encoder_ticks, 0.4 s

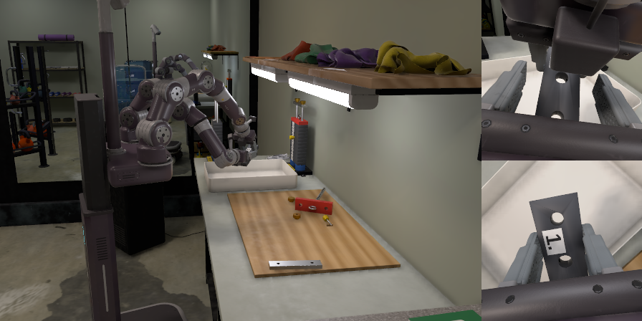R joints -23 28 38 69 40 15 127, 576 68 179, 44 37 -82, 64 -77 -1, 50. L joints -43 38 68 39 88 -81 144, 541 41 178, 76 64 -10, 64 -77 -1, 84. Torso joints 781. Base. Camera -276 -1707 662, 40 88 -26, 91 -41 0
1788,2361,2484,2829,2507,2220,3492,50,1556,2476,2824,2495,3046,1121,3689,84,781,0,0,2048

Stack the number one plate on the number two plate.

1788,2358,2480,2835,2501,2221,3498,39,1563,2482,2825,2492,3042,1138,3697,44,781,0,0,2048
